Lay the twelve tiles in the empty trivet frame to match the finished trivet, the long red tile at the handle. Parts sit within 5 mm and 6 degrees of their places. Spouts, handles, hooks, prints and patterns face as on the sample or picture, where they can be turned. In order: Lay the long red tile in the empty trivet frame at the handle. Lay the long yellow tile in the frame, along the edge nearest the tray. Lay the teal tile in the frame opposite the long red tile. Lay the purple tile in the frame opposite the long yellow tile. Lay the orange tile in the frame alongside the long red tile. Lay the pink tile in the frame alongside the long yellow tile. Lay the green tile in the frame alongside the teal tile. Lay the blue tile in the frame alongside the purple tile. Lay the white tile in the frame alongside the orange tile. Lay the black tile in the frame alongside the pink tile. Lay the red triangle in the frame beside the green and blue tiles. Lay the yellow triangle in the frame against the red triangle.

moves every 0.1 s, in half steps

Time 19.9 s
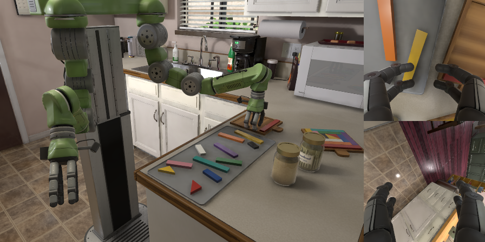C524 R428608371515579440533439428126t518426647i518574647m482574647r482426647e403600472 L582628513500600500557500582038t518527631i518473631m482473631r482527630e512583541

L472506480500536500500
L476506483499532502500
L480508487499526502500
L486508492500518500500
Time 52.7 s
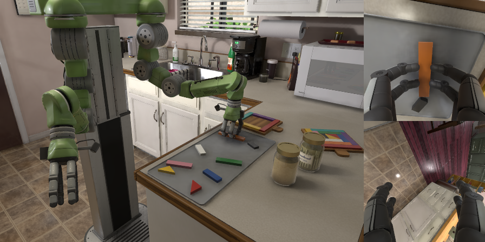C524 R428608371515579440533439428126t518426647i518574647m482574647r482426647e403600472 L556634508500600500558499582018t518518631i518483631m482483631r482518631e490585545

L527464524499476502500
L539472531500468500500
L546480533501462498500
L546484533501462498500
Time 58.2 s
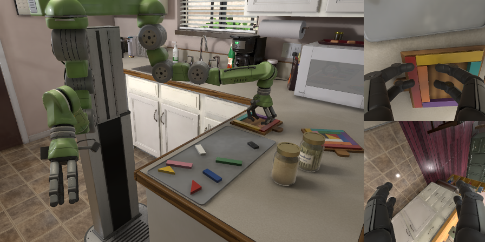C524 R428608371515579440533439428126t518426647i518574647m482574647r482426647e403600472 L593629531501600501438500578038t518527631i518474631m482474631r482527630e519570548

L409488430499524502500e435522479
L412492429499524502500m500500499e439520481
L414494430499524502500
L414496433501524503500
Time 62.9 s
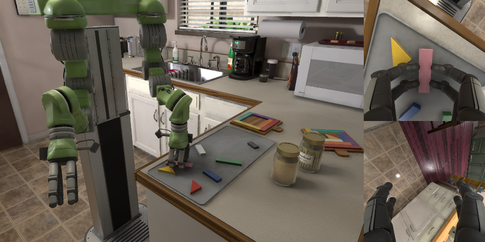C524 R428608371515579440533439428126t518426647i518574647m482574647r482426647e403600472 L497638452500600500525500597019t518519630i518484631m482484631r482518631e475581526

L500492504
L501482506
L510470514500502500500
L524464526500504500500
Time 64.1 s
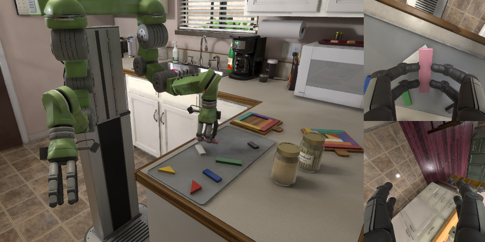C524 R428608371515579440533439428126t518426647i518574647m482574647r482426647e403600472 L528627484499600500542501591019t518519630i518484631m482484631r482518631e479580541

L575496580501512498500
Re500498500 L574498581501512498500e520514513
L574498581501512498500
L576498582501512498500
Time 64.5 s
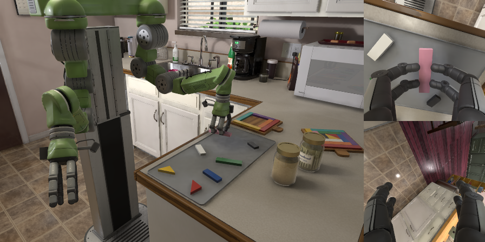C524 R428608371515579440533439428126t518426647i518574647m482574647r482426647e403600472 L544626501499600499550501587019t518519630i518484631m482484631r482518631e483582545

L577498581501512498500
L575500580501512498500
L575500580501514498500
L574502578501514498500
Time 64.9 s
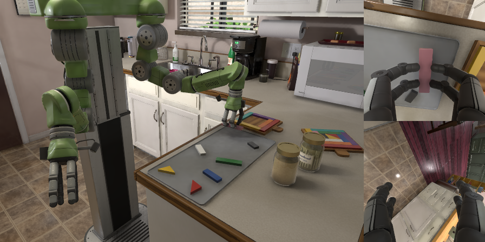C524 R428608371515579440533439428126t518426647i518574647m482574647r482426647e403600472 L560627517499600500558501581019t518519630i518484631m482484631r482518631e490583547

L575502580501512498500
L575504580501512498500
L574506578501512498500
L573508576501512498500
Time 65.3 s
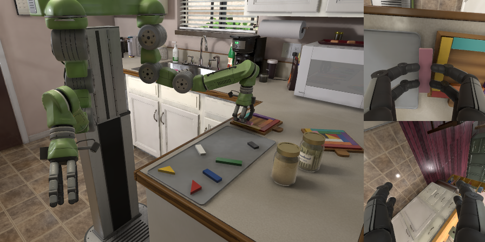C524 R428608371515579440533439428126t518426647i518574647m482574647r482426647e403600472 L576628534499600500565501576019t518519630i518484631m482484631r482518631e501583550

L562508567501510498500
L550510552499508497500
L531510533
L517508518501502498500
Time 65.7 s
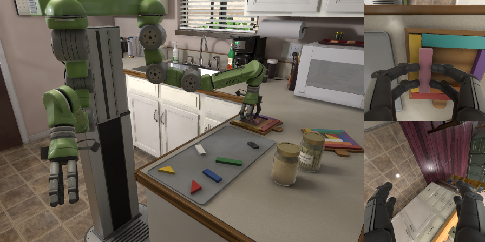C524 R428608371515579440533439428126t518426647i518574647m482574647r482426647e403600472 L586631544499600499569501573019t518519630i518484631m482484631r482518631e510582553

L505504508501502498500
hold
L498498499
L498498499501500498500
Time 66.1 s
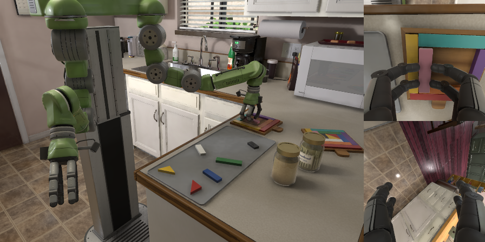C524 R428608371515579440533439428126t518426647i518574647m482574647r482426647e403600472 L586631544500600500569500572019t518519630i518484631m482484631r482518631e511583553

hold
hold
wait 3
L497498498
hold
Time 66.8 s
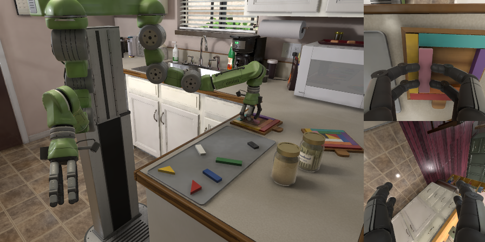C524 R428608371515579440533439428126t518426647i518574647m482574647r482426647e403600472 L586631544500600500569500572019t518519630i518484631m482484631r482518631e511583553

hold
hold
L497504501
L494510501
L494512501
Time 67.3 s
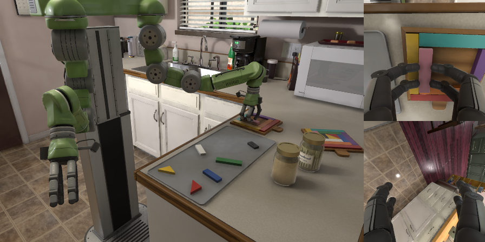C524 R428608371515579440533439428126t518426647i518574647m482574647r482426647e403600472 L586632544500600500569500572019t518519630i518484631m482484631r482518631e510583553

L497512501
L497508501
L497504498t500493496m500511495r500488494
L497504498
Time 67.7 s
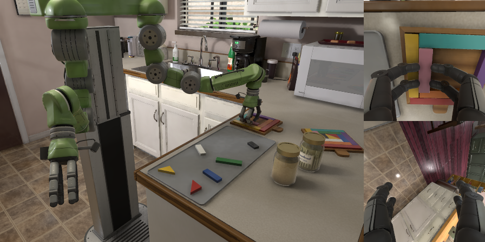C524 R428608371515579440533439428126t518426647i518574647m482574647r482426647e403600472 L586635544500600500569500572019t518519630i518484631m482484631r482518631e510584553

L497504501
hold
hold
hold
L497500501t500497498i500506497m500506497r500494497
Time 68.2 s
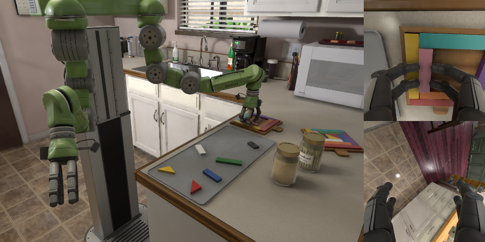C524 R428608371515579440533439428126t518426647i518574647m482574647r482426647e403600472 L586635544500600500569500572019t518518630i518484631m482484631r482518631e510585553

L497502501t500500501i500501500m500501500r500499500
Lt500501500i500499500m500499500r500501500
L497498501t500502500i500498500m500498500r500502500
L498490499t500503500i500497500m500497500r500503500
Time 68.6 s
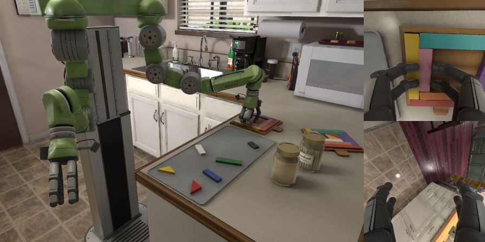C524 R428608371515579440533439428126t518426647i518574647m482574647r482426647e403600472 L585636544500600500569500572021t518520631i518483631m482483631r482519631e510585553

L498482496t500507500i500491500m500492500r500507500
L488474481500496500500i500491500m500491500r500507500
Re501498498 L478472460500492500500e492496486
L467474435500490500500t500502500e482496475
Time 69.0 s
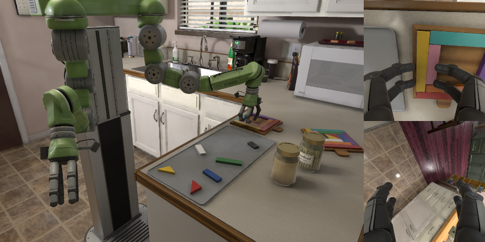C524 R428608371515579440533439428126t518426647i518574647m482574647r482426647e403599472 L583631538500600500567500574036t518526631i518474631m482474631r482526631e509584552

Re501502498 L458478413499486502500e478492470
L452484402499484502500
L451490401499484502500
L452492402500486500500
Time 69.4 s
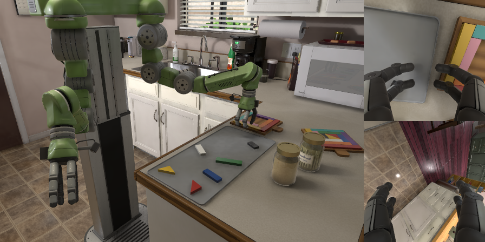C524 R428608371515579440533439428126t518426647i518574647m482574647r482426647e403600472 L573628517500600500558500581038t518527631i518474631m482473631r482527631e503582545

L452494402500484500500
L451496401499484502500
L452496402497484501500
L452498402497484501500
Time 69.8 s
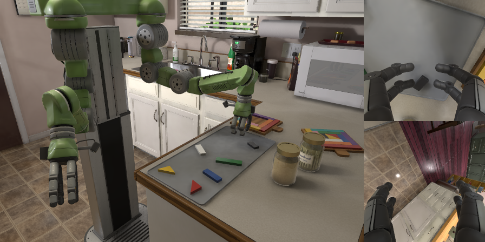C524 R428608371515579440533439428126t518426647i518574647m482574647r482426647e403600472 L563627497500600500548500588038t518527631i518474631m482473631r482527631e500580538

L452500402499484502500
L453500401500484500500
Re501498498 L452504402498486499500e496496453
L452506402497486501500
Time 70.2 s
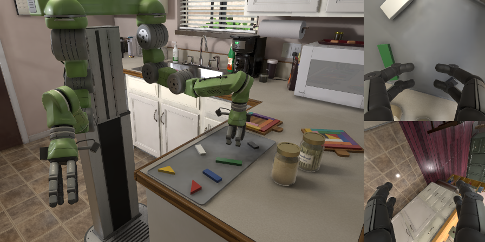C524 R428608371515579440533439428126t518426647i518574647m482574647r482426647e403600472 L553628475500600501538499592038t518527631i518474631m482473631r482527631e498577529

L455508406497484501500
L461508419498486499500
L466510437498490499500
L479508459497494501500
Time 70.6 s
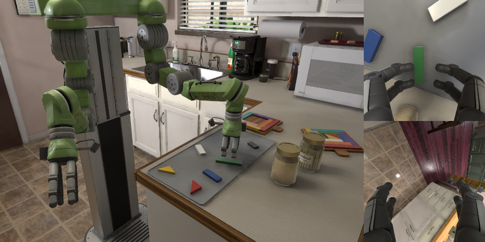C524 R428608371515579440533439428126t518426647i518574647m482574647r482426647e403600472 L545630459500600501529499596038t518527631i518474631m482473631r482527631e497575520

L488508478
L495506492500498500500
hold
hold
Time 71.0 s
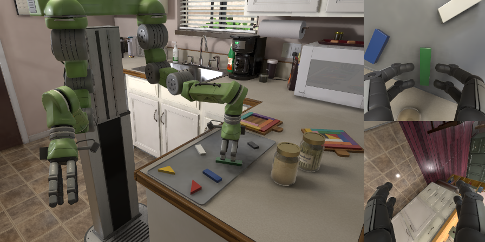C524 R428608371515579440533439428126t518426647i518574647m482574647r482426647e403600472 L545631457500600501528499596038t518527631i518474631m482473631r482527631e497575517

hold
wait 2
L501498506
hold
hold
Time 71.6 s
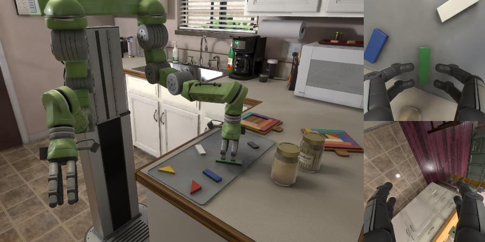C524 R428608371515579440533439428126t518426647i518574647m482574647r482426647e403600472 L545631457500600501528499596038t518527631i518474631m482473631r482527631e497575518

hold
L499514502t500493500i500505500m500505500r500494500
L499530502
L501532503i500505500m500505500
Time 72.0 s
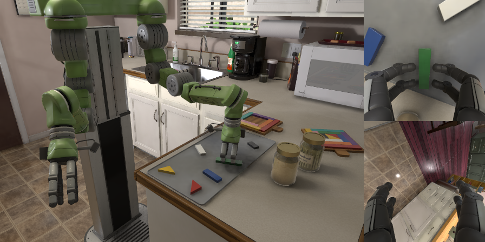C524 R428608371515579440533439428126t518426647i518574647m482574647r482426647e403600472 L545635457500600501528499596028t518521631i518477631m482477631r482522631e497576518

L501522503498500499500i500505500m500505500r500494500
Lt500499500i500505500m500505500r500494500
L498502503t500498500i500505500m500505500r500494500
Lt500497500i500505500m500505500r500494500
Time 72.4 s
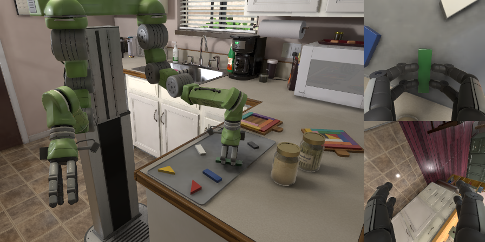C524 R428608371515579440533439428126t518426647i518574647m482574647r482426647e403600472 L545637457500600500528500596021t518519631i518483631m482482631r482517631e497578518

Lt500497500i500501500m500501500r500499500
Lt500496500m500500499r500499499
Lt500500499i500503498m500504498r500496498
Lt500498498i500508497m500508497r500492497
Li500509496m500508496r500492496
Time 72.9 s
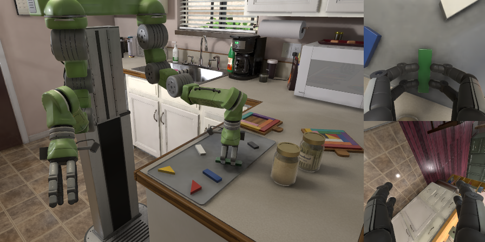C524 R428608371515579440533439428126t518426647i518574647m482574647r482426647e403600472 L545637457500600500528500596019t518518630i518483631m482482631r482517631e497578518

Lt500497498m500509496r500491496
L501494503t500496497i500509495r500490495
L501484506t500495497i500510495m500510495r500489495
L505470515500496500500i500511495m500511495r500488494
L511462532500490500500t500494497i500512494m500512494r500487494
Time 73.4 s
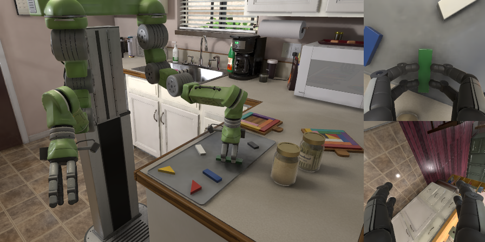C524 R428608371515579440533439428126t518426647i518574647m482574647r482426647e403600472 L545635458500600500527500596019t518518630i518483631m482483631r482517631e497577519

L523464561499482502500
L536470586499474502500
L542478599500472500500
L541484601500470500500
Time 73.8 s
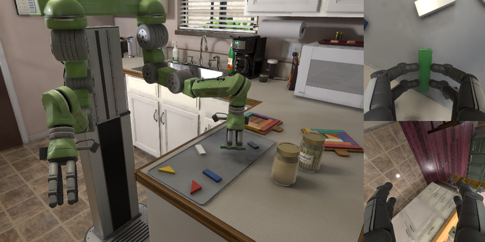C524 R428608371515579440533439428126t518426647i518574647m482574647r482426647e403600472 L552628474500600499511501599019t518518631i518483631m482483631r482517632e497576528

Re501498498 L541490601502470501500e503508544
L541492601502470501500
L541494601503470499500
L540494600501470498500
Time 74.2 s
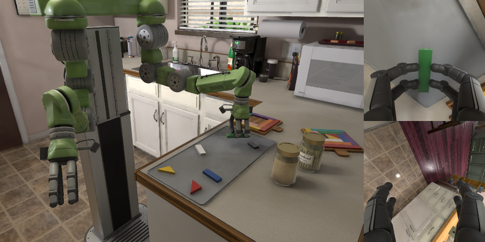C524 R428608371515579440533439428126t518426647i518574647m482574647r482426647e403599472 L561627495500600500489500599019t518518631i518483631m482483631r482517632e498577537

L540496600501470498500
L541496601500470500500
L541498601502470501500
L541500601502470501500
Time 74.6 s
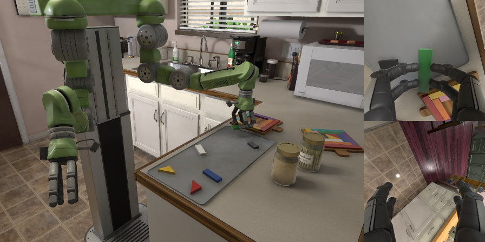C524 R428608371515579440533439428126t518426647i518574647m482574647r482426647e403599472 L570626515500600499468501595019t518518631i518483631m482483631r482517632e500576545

L540500600501470498500
L540500600501470498500
L540502600501472498500
L540502600503472499500
